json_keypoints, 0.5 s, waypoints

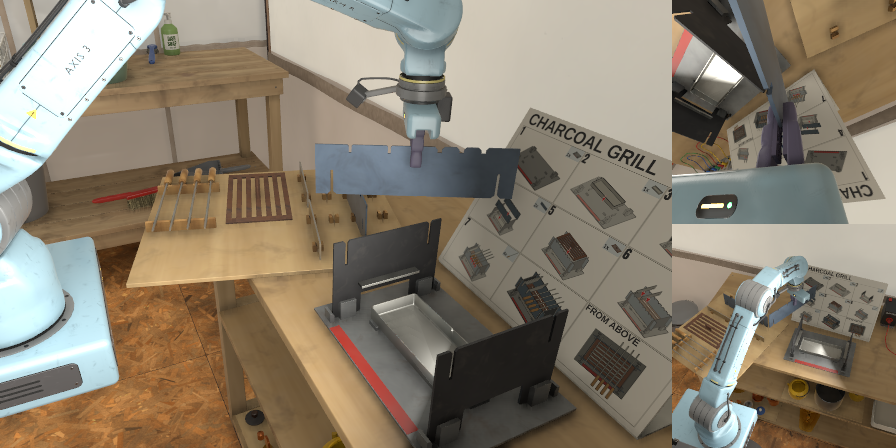R 644 -119 224, 0 0 -100, 49 87 0, 3. Base. Camera 209 -739 510, 39 79 -47, 90 -44 1
{"arm": {"points": [643.8, -119.3, 344.4, 638.4, -129.0, 224.4, 649.5, -109.2, 224.5]}, "base": [0.0, 0.0, 0.000]}

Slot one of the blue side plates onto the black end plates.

{"arm": {"points": [645.9, -213.3, 348.5, 636.9, -217.4, 228.5, 654.6, -208.2, 228.5]}, "base": [-0.1, 0.0, 0.000]}
